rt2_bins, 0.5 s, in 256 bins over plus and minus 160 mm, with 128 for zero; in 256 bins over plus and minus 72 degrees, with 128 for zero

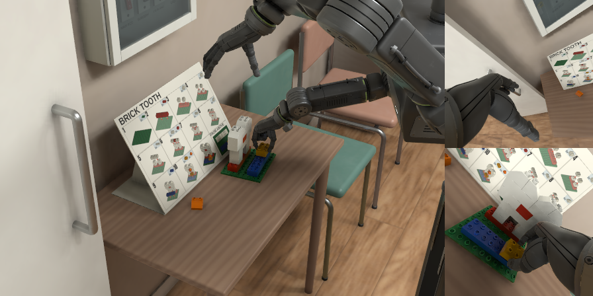R 406 -385 47, 0 0 -100, 96 -28 0, 16, tips 13 19 105, 12 59 106, 6 37 56, -8 35 50, -18 34 45. L 471 53 518, 0 0 -100, -100 0 0, 81, tips 13 10 103, 18 -89 104, 3 -90 105, -11 -90 102, -24 -88 86. Base. Camera 387 1161 1058, 8 -83 -55, -100 -10 0

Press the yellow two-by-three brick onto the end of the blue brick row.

0 128 128 116 128 128 128 254 133 157 111 134 101 111 128 128 127 127 128 127 128 129 127 128 128 128 128 128 128 0 128 128 128 128 128 128 128 128 128 128 128 128 128 128 128 128 128 128
